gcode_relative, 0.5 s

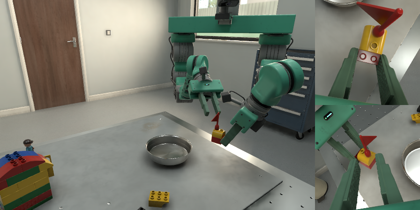R 593 44 138, 76 41 -50, 47 -88 0, 27. L 633 93 71, -11 -46 -88, -97 24 0, 31. Base. Camera 1254 122 399, -87 -36 -34, -38 92 0

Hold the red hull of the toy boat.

T1 G91 G1 X3.7 Y1.9 Z-3.1
T2 G91 G1 X0.0 Y0.0 Z0.0 A0.0 B0.0 C0.0 S0.0
M100 (base) 0.0 0.0 1.0
